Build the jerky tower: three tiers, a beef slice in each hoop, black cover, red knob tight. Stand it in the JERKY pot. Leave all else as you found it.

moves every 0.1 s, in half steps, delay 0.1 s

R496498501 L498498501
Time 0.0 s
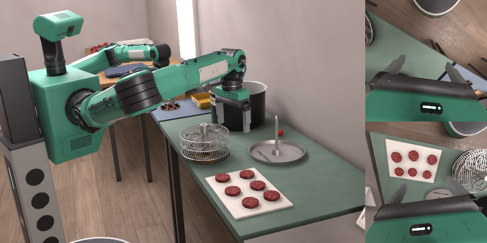C520 R532615555500600500441500581110e467562488 L471626677501600500441501581110e407582745

R496494501 L498494501
R498486501e504490501 L496486501e502490499
R498472499e504476501 L496474501e502476499
R496462499e502464501 L496462501e502464499
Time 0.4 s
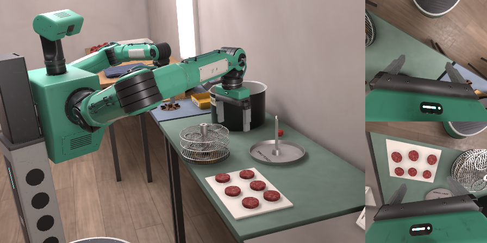C520 R532613555500600500441500581110e467559488 L471623677500600500441500581110e407579745

R496452499e503460503 L496454501e501458498
R498446501e503458503 L498448501e501456498
R498450501e505460503 L498450501e503458497
R496456501e504460501 L498456499e502460499
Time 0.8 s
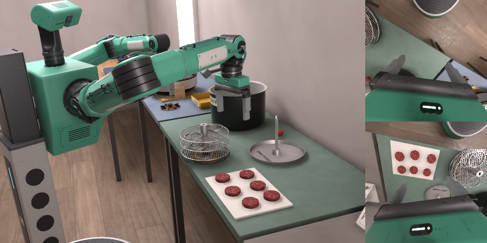C520 R532603555500600500441500581110e467550488 L471613677501600500441500581110e407570744

R496456501e504458501 L498458499e502460499
R496454499e502456501 L496456501e502458499
R496454499e502458501 L496456501e502458499
R496454501e504460501 L496456501e502458499
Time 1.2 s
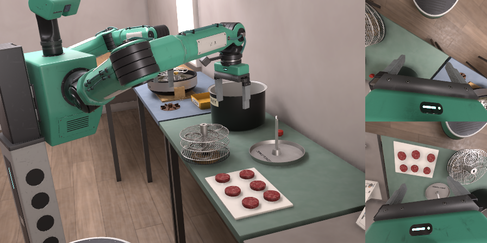C520 R532595555500600500441500581110e467543488 L471605677501600500441500581110e407563745

R498456501e505458503 L498456501e502458499
R498456501e505458503 L498454501e502458499
R496456499e504460501 L496456501e502460499
R496452499e502456501 L496452499e502456499
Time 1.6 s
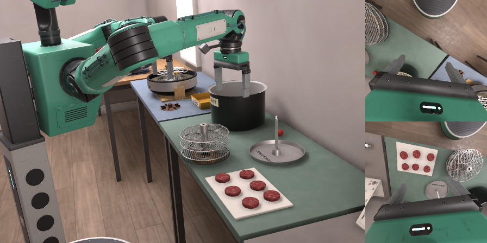C520 R532584555500600500441500581110e467532488 L471594677501600500441500581110e407551745

R496452501e503456503 L496454499e501458498
R496460501e505462503 L498460501e501464498
R496464501e504466501 L498464501e502466499
R498462501e504464501 L498464501e502464499
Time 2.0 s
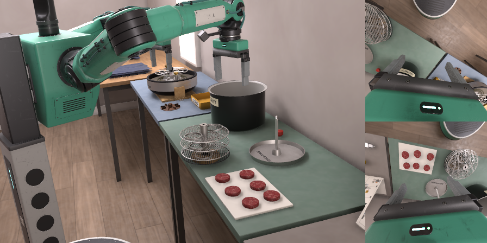C520 R532576555500600500441500581110e467523488 L471586677501600500441501581110e407543745

R498466499e504466501 L496468501e502466499
R496476499e504474501 L496478501e502476499
Re504488501
hold
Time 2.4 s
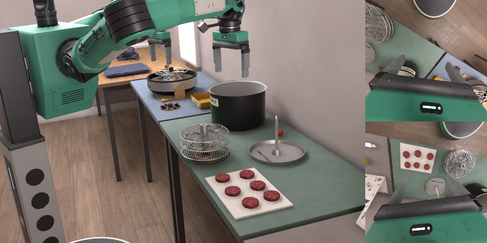C520 R532571555500600500441500581110e467517488 L471581677501600500441501581110e407538745

hold
hold
hold
B501500499
B508499490
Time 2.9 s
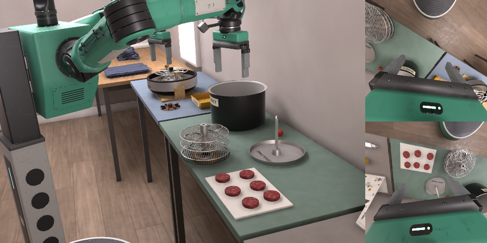C520 R532571555500600500441500581110e467517488 L472581677500600500441500581110e407538745

B519496475
B532493458
B542490446
B549488437
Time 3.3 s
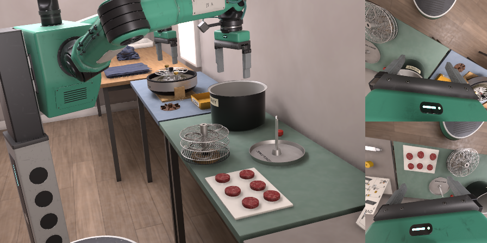C520 R535571545500600500448500585110e465518483 L485581672501600500448501585110e434538744

B551488434
B549488436
B543490443
B535492454
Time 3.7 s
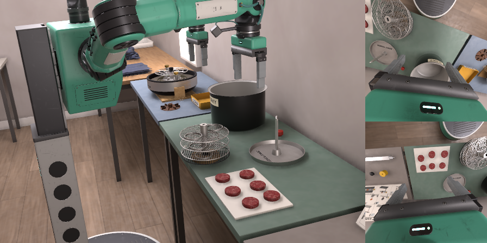C520 R542571522500600500465500594110e460517474 L517582656500600500465500594110e477537737

L492496502 B523495468
B511497485
hold
hold
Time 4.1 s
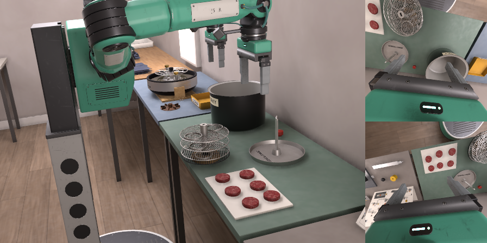C520 R543572512500600500472499596110e457517472 L528582647500600500472500596110e490537733

hold
hold
hold
hold
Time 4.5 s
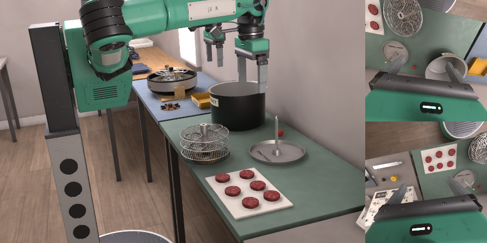C520 R542571512500600500472500596110e458517472 L527581647500600500472501596110e490538733

hold
hold
R496498501
R499502502500498500500
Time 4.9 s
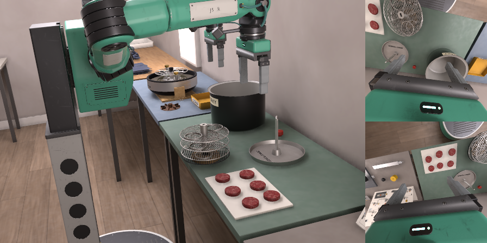C520 R542571512500600500472500596110e458517472 L527581647500600500472500596110e490538733

R502508506498496501500
R503516512496492499500e516494506 L498500501
R504524515493488498500e519490508
R505530519491484498500e523490509
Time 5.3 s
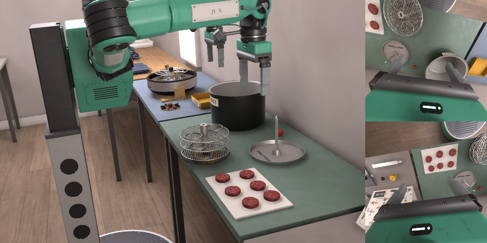C520 R543574514500600498468502595110e460516472 L527581647500600500472500596110e490538733

R506536523491482498500e530492511
R507546525491478498500e532492512
R506552530491474498500e537492515
R503558536492470500500e541492516
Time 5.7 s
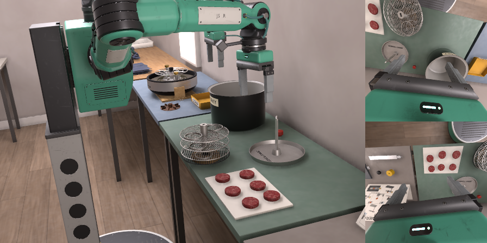C520 R545583518502600492455508589110e466514475 L527582647500600500472500596110e490538733

R498564542492466500500e544494518
R495566545494464500500e546498517
R490570548496462501500e548500518
R484572552499462502500e551504520
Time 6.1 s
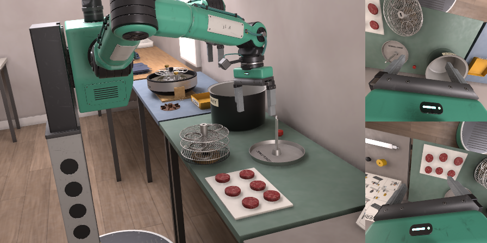C520 R545597527504599487434512574110e475513479 L527581647500600500472500596110e490537733

R477574556499460502500e551508520
R473572557501460504500e551510520
R467570556503460503500e548514518
R463566555505462505500e546518517
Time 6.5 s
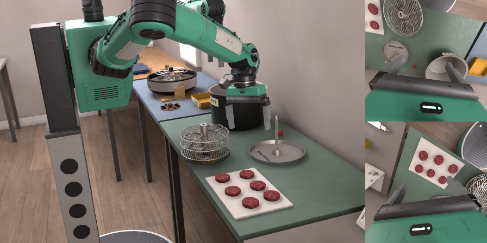C520 R541613538505599488415511552110e485515483 L527581647500600500472500596110e490538733

R458560554508464506500e541518516
R457554550510468506500
R456546546509472504500
R459538540507476504500
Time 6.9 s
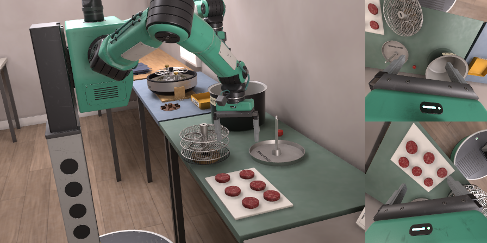C520 R533625548503600493405505531110e492518486 L527582647500600500472500596110e490538733

R463530534507478504500
R470524528507484504500
R476516521505488503500e516514506
R484508510
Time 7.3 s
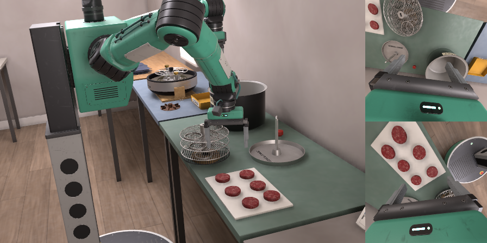C520 R525633556501600499401501516110e497521488 L527581647500600500472500596110e490538733

R491502504
hold
hold
hold
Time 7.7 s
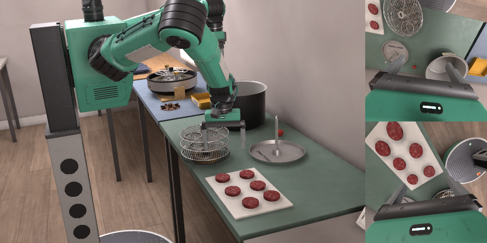C520 R524634557500600500401500514110e498522488 L527581647500600500472500596110e490538733

hold
hold
R496496501
hold
R496496501
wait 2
L495504495499514502460
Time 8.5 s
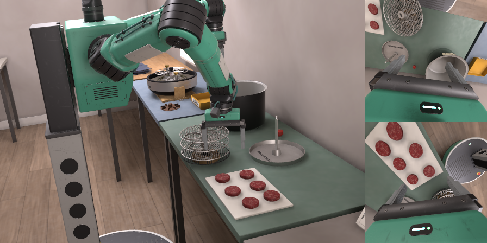C520 R524633557500600500401500514110e497521488 L527581647500600500472500596110e490538733

L491512488500528506460
L487520481499546511460
L481526474499562513473
L478532473499570513500
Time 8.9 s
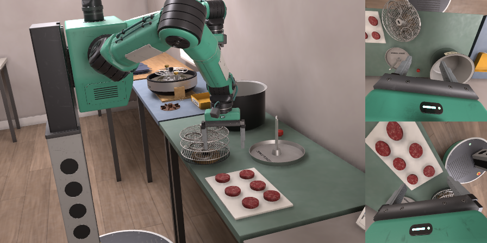C520 R524633557500600500401500514110e497521488 L526585644495600500497500600060e493542729

L476532473502572514500
L476532473505574513500e521512455
L478530473507574513500e518482452
L481532474507574513500e519480445
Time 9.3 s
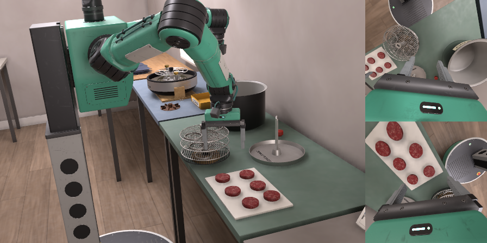C520 R524633557500600500401500514110e497521488 L521592638487599507549500587060e497544720

L481530474509574510500e516478448
L481532476510574508500e515476445
L483530475512574507500e515488440
L485530475512574507500e513484439
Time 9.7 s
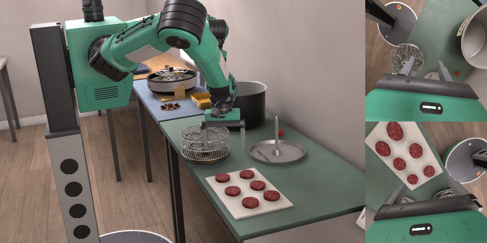C520 R524633557500600500401500514110e497521488 L518599632488597522587500549060e501540708

L485530475514572505500e509470438
L487530474513572501500e507478440
L487532472512574499500e507494447
L489530472514574498500e506500451
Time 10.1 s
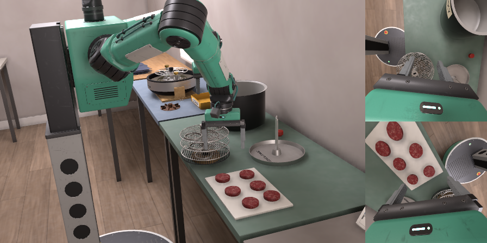C520 R524633556500600500401500514110e497521488 L516606626501593536600500498060e503535696

L491530471514574496500e505500447
L490530470513572495500e503498456
L490532470511574493500e501496463
L490530468510574491500e502510468
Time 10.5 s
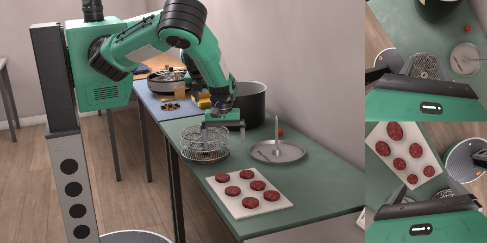C520 R524633557500600500401500514110e497521488 L514613620524589539584500446060e503535687

L491530465510572489500e503514472
L491528465507568488500
L490526468505564488500
L492518475502548493500
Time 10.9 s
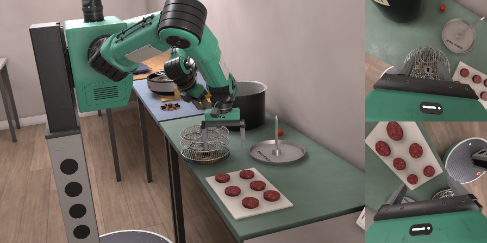C520 R524633557500600500401500514110e498521488 L513620612548584525546500411060e503536681

L494512483501530496500
L496504493499514498500
L496500499499506498500
hold
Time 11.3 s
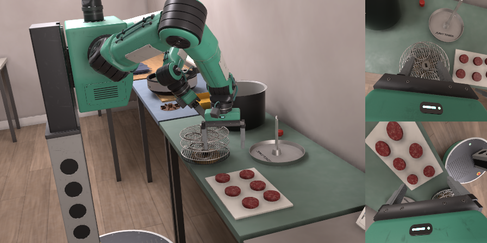C520 R524633557500600500401500514110e498521488 L512622609555582516528500404060e503535681

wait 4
L497498503
hold
hold
hold
L498500501500518500490
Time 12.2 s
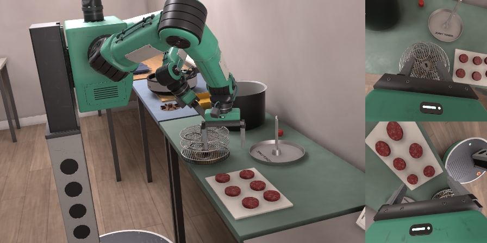C520 R524633557500600500401500514110e498521488 L512622609555582516527500404060e503535681

L499502498500538500500
L499504496500554500500
L498506494500562500500
L498508492498566501500
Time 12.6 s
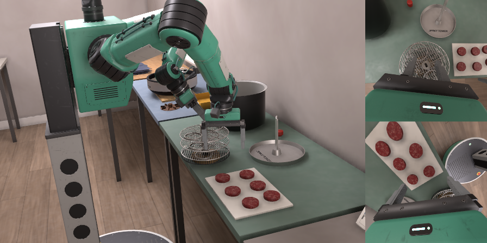C520 R524633557500600500401500514110e498521488 L512623609557582503504500400050e503533686

L498506492498566501500
L497506495500566500500
L495508495500568500500
L493510496498568501500
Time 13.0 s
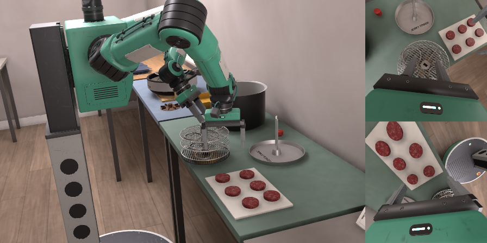C520 R524633557500600500401500514110e497521488 L512625607550582473451501413050e501529700

L493510496498566501500
L493514496500566500500
L491522496500562500500
L494530500500540500500
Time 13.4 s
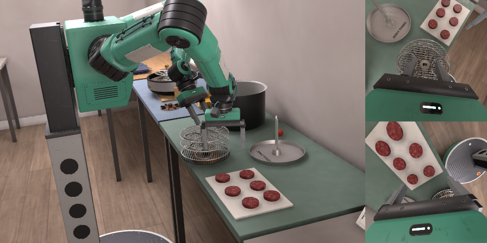C520 R524633557500600500401500514110e497521488 L511628606532582452416501446050e498524704

L494536502
L496524501
L496508501499500502460
L496498501500500500460
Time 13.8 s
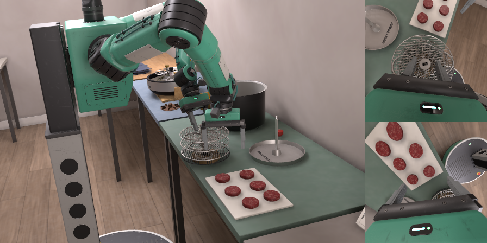C520 R524633557500600500401500514110e497521488 L510634606526582449410500456050e499527704

L496498501500500500460
L496498501500500500490
L498494501500500500490
L498470501500500500490
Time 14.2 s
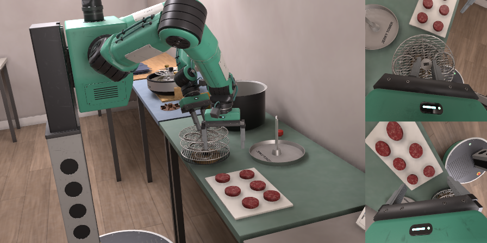C520 R524633557500600500401500514110e497521488 L510634606525582449410500456027e499527703

L504444501500496500500
L533426500499482498500
L568422499499466498500
L603430498500452500500
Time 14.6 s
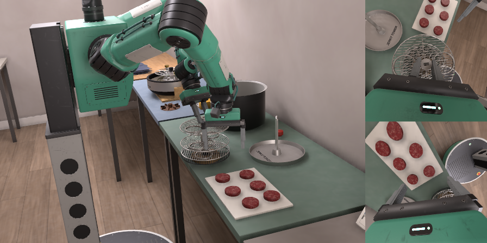C520 R524633557500600500401500514110e497521488 L515623605530582451414500449027e495512700

L623442497500442500500e487458450
L629458495499438498500e499488449
L629470497499436498500e518528464
L630490499499436498500e536574478
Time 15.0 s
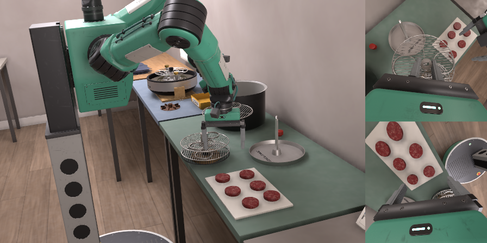C520 R524634556500600500401500514110e497521488 L541612604547582467443500418027e494508690

L629510502499438498500e546606478
L627526502499440498500e544622464
L616528501501444498500e535620452
L587524500501456498500e523602455
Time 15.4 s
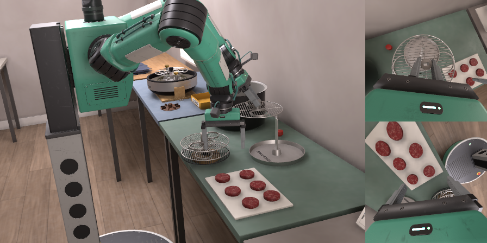C520 R524633557500600500401500514110e497522488 L569615604556582491484500401027e502531684

L556514502499470498500e514574465
L526506504499484498500e507544480
L505502505
hold
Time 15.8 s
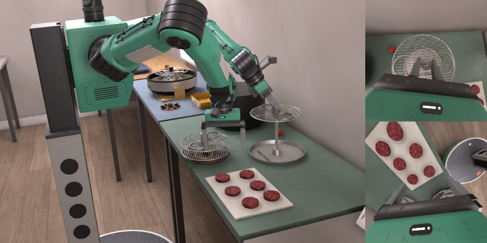C520 R524633557500600500401500514110e497521488 L579618604557582502503500400027e504540679

L497500503500500500500
hold
hold
L498496501
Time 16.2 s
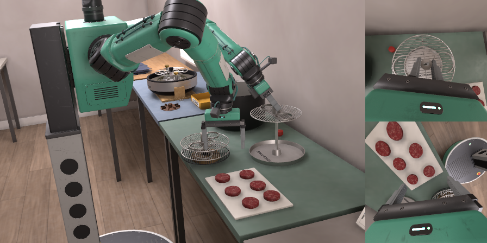C520 R524633557500600500401500514110e497521488 L580618604557582502503500400027e504540679

hold
hold
L498500499
L499502498
L499504498
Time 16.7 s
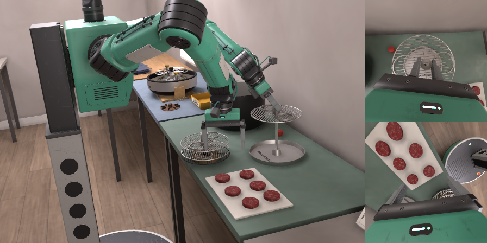C520 R524633557500600500401500514110e497521488 L580619603557582502503500400027e504541679

L499504498
L498504499
L496504501
L496504501
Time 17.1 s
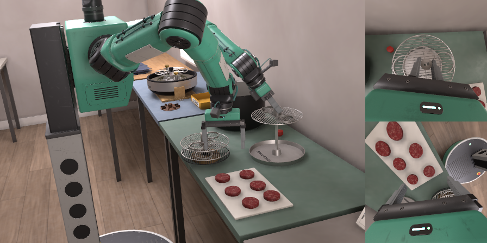C520 R524633557500600500401500514110e497521488 L580620603557582502503500400027e504542678

L496504501
L496502501
hold
hold
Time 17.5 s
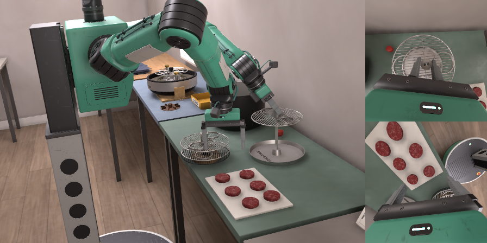C520 R524633557500600500401500514110e497521488 L580621603557582502503500400027e504543678

hold
L497520503e505532495
L497546503e504558501
L497564503
L498568501
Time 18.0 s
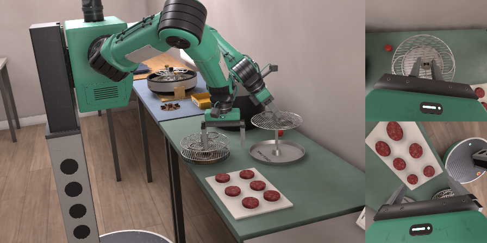C520 R524633557500600500401500514110e497522488 L580628603557582502503500400027e505551678

L496570499e499570488
L496572501e496580493
L496570501e493566489
L496566501e491562488
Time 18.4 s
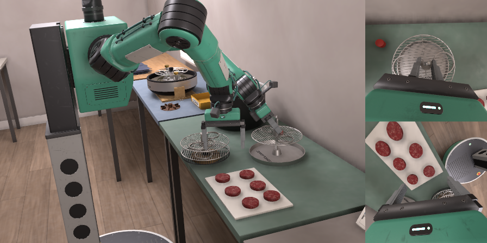C520 R524633557500600500401500514110e497521488 L580644603557582502503500400027e504565677

L496550501e491560490
L496534501e492546492
L497514503
L496502501500500500519
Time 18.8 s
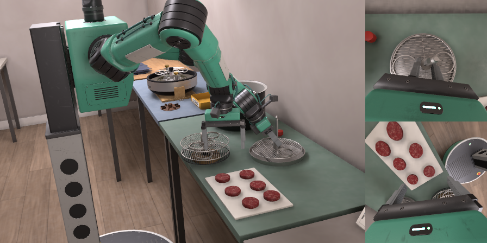C520 R524633557500600500401500514110e497521488 L580654603557582502503500400027e503573676

hold
hold
L497498503
L494494502
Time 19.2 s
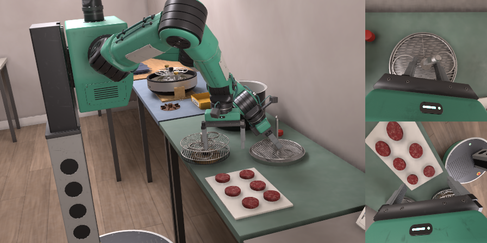C520 R524633557500600500401500514110e497521488 L580654603557582502503500400046e503574676

L482480503
L463466501500500500514
L435456503
L408450505
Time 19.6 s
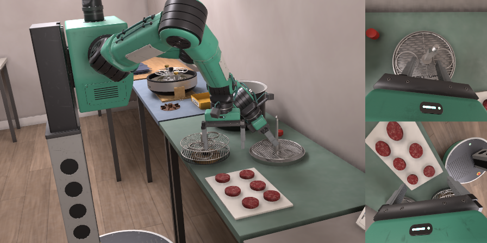C520 R524633557500600500401500514110e497521488 L573648603557582502503500400060e504569681

L390454508
L381462510e503466536
L376468509e502466531
L376468509e501472520
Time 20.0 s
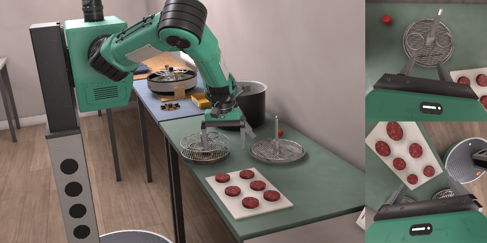C520 R524633557500600500401500514110e497521488 L552641604558582502503500400060e504563688

L377468511e500480516
L377466511e500484508
L381468510e500488500
L393472509e500492494
